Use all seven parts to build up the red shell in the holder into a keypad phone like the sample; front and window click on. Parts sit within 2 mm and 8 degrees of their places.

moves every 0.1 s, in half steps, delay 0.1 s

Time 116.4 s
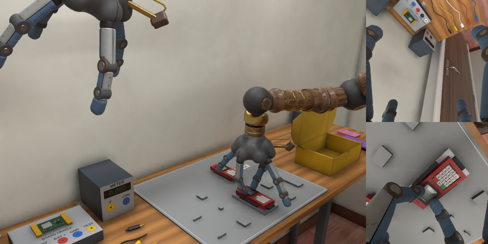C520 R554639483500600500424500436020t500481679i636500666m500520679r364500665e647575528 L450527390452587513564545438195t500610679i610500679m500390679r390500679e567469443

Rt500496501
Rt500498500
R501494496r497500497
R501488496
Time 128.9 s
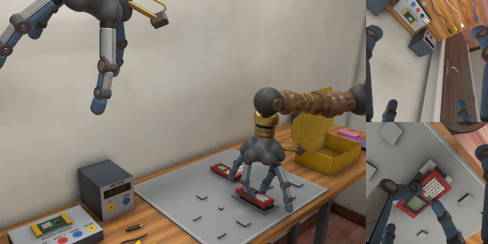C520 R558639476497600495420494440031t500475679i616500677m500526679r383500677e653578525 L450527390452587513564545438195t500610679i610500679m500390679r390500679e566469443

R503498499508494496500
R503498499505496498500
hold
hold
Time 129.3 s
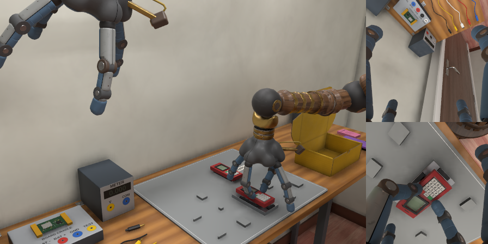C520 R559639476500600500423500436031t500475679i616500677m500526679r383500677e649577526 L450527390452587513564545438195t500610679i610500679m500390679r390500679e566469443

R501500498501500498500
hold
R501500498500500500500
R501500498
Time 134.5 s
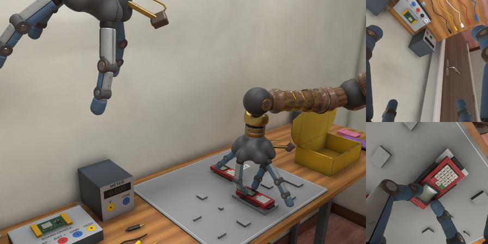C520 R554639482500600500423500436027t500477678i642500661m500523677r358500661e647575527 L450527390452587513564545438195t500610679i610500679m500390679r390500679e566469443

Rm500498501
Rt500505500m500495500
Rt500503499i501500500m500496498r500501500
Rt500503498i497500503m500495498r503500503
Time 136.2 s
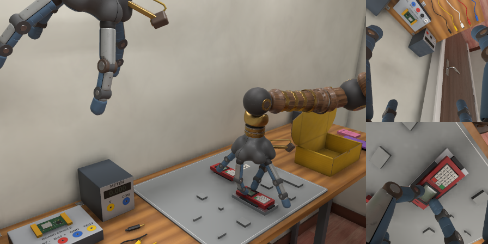C520 R554640482500600500422500437020t500481679i634500667m500520679r365500666e647575527 L450527390452587513564545438195t500610679i610500679m500390679r390500679e566469443

R501498498500506500500
Rr499500499
hold
hold
Rt500502499i501500499r499500499
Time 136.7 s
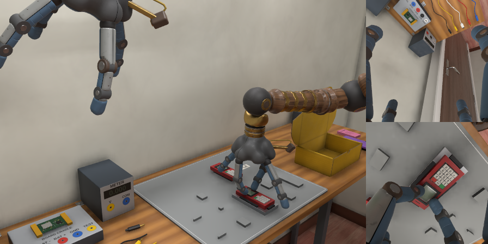C520 R554640482500600500420500440020t500481679i634500667m500520679r365500667e648576526 L450527390452587513564545438195t500610679i610500679m500390679r390500679e566469443

Rt500500499i505500496m500499498r495500496
Rt500497500i510500492m500502499r491500493
Rt500496500i511500491m500504500r490500492
hold
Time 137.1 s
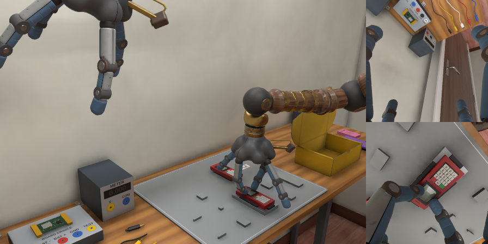C520 R553640482500600500420500440022t500479679i640500662m500520678r358500661e648576526 L450527390452587513564545438195t500610679i610500679m500390679r390500679e566469443

hold
R501494496i501500499r499500499
R501488496
R501478498
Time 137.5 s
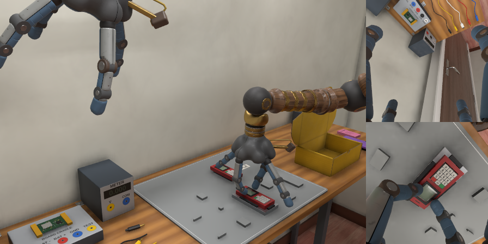C520 R554639482500600500420500440028t500476679i646500657m500523679r354500658e648576526 L450527390452587513564545438195t500610679i610500679m500390679r390500679e566469443

R501468498
R501472498
R501486498
hold
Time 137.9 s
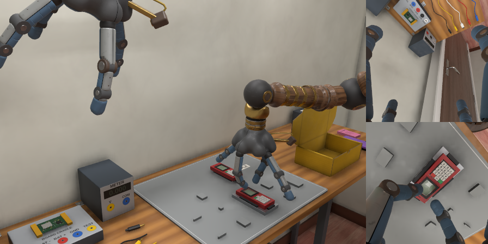C520 R553634482500600500420500440028t500476679i646500657m500523679r354500657e647575527 L450527390452587513564545438195t500610679i610500679m500390679r390500679e566469443

hold
Rt500501500i500500501r501500501
Rt500506500i492501507m500501502r512500510
Rt500527495i453502528m500503506r550502529
Rt500543487i414504534m500506508r585503533
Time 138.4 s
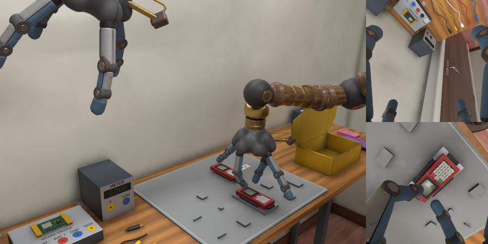C520 R553634482500600500420500440025t500480679i642500661m500524680r359500662e647574527 L450527390452587513564545438195t500610679i610500679m500390679r390500679e566469443

Rt500543482i402504524m500507508r595503523
R501498496t500526486i430503509m500506505r568502508
Rt500510493m500500502
Rt500508493i486501498r518500497
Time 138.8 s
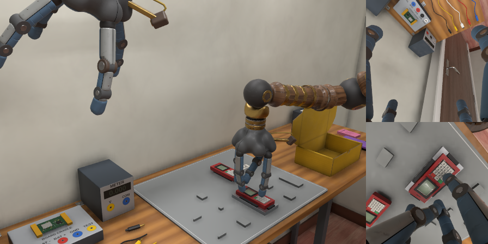C520 R554634482500600500420500440000t500524664i551505692m500533689r449503692e647575527 L450527390452587513564545438195t500610679i610500679m500390679r390500679e566469443

Rt500501499i487500495m500494496r512500495
Rt500494505i487498482m500491482r512498481
Rt500486510i491496460m500493459r507497460
Rt500481513i505495450m500505449r495497450
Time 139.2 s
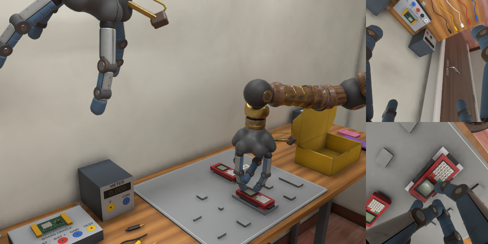C520 R554634482500600500420500440000t500525663i525504680m500529682r475502680e647575527 L450527390452587513564545438195t500610679i610500679m500390679r390500679e566469443

Rt500480513i511497461m500503455r488498461
Rt500477516i511499480m501495470
Rt500489505m501502490
Rt500492504i502500497m500501496r498500498
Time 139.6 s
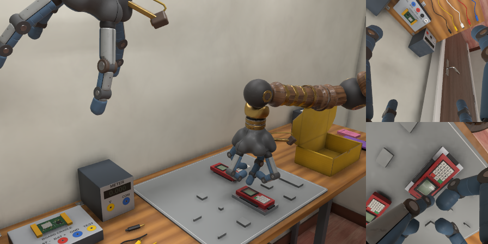C520 R554634482500600500420500440008t500506675i533500634m500534636r467500634e647575527 L450527390452587513564545438195t500610679i610500679m500390679r390500679e566469443

R501500498t500495504
R503508499m500500498
R504518499
R503520499t500500499
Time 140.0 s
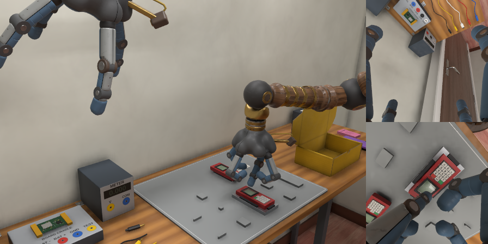C520 R554635482500600500420500440015t500500679i534500632m500534632r466500632e647575527 L450527390452587513564545438195t500610679i610500679m500390679r390500679e566469443

R501518498t500498501
R501514498t500499500
R501508498
R501504498t500501499
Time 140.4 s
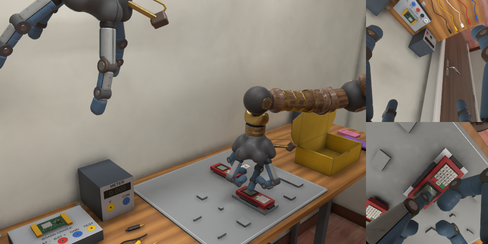C520 R554639483500600500420500440016t500499679i534500632m500534632r466500632e648576526 L450527390452587513564545438195t500610679i610500679m500390679r390500679e566469443

Re492494504
R501500498502496501500
R501500498500492500500
R501500498500494500500
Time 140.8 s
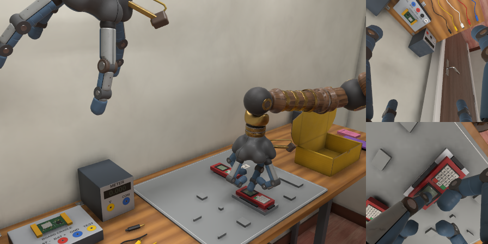C520 R554639483500600500421500439015t500500678i534500632m500534632r466500632e648575527 L450527390452587513564545438195t500610679i610500679m500390679r390500679e566469443

hold
hold
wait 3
Rt500499501
hold
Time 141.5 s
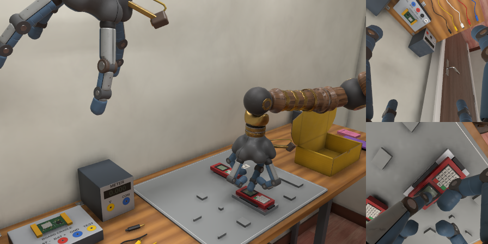C520 R554639483500600500422500437014t500501678i534500632m500534632r466500632e648575528 L450527390452587513564545438195t500610679i610500679m500390679r390500679e566469443

Rt500498501
hold
Rt500497501
Rt500498501
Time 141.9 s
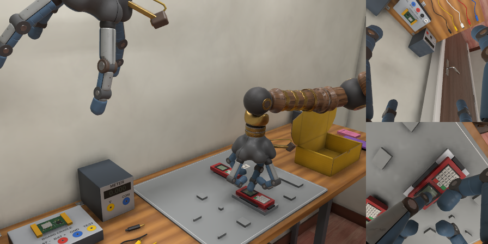C520 R554639483500600500422500437015t500500679i534500632m500534632r466500632e648575528 L450527390452587513564545438195t500610679i610500679m500390679r390500679e566469443

hold
Rt500498501
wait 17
R501502496
R501506496t500498502
R501510496
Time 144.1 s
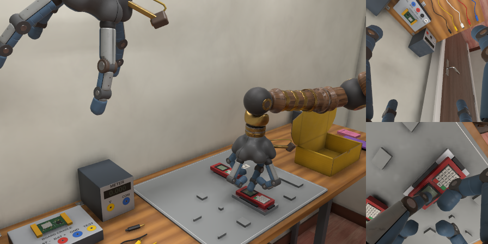C520 R554639483500600500422500437015t500500678i534500632m500534632r466500632e648575527 L450527390452587513564545438195t500610679i610500679m500390679r390500679e566469443

R499514496
R499518496t500498501
R499522496t500494503
hold
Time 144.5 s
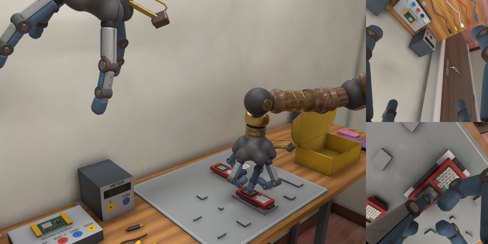C520 R554640483500600500422500437012t500503677i534500632m500534632r466500632e648575527 L450527390452587514564545438195t500610679i610500679m500390679r390500679e566469443

Rt500491504
Rt500490505
Rt500494503
Rt500491504
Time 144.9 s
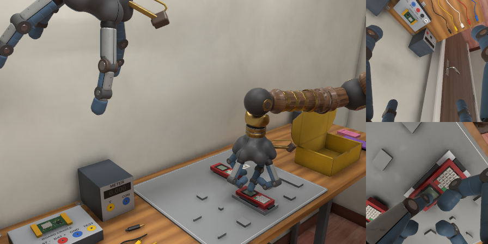C520 R554640483500600500422500437012t500503677i534500632m500534632r466500632e648575527 L450527390452587513564545438195t500610679i610500679m500390679r390500679e566469443

hold
Rt500491504
hold
Rt500491505
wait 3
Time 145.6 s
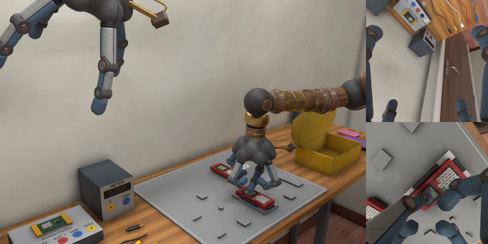C520 R554640483500600500422500437013t500502677i534500632m500534632r466500632e648575527 L450527390452587513564545438195t500610679i610500679m500390679r390500679e566469443

Rt500493504
R498520495
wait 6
Rt500492505
hold
Rt500491505
Rt500489506
hold
Rt500488506
